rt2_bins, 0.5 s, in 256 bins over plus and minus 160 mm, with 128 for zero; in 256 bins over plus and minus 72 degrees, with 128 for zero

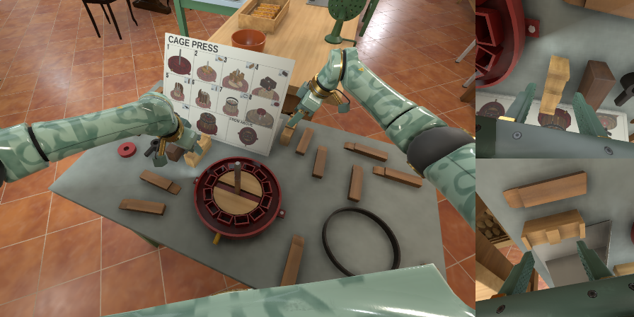R 614 -267 97, 19 29 -94, -83 56 1, 65. L 544 79 76, 28 -20 -94, 57 82 0, 56. Base. Camera 122 -10 593, 57 -8 -82, -13 -99 0

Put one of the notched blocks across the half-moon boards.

0 128 128 128 128 128 128 106 128 127 109 128 128 128 125 128 128 128
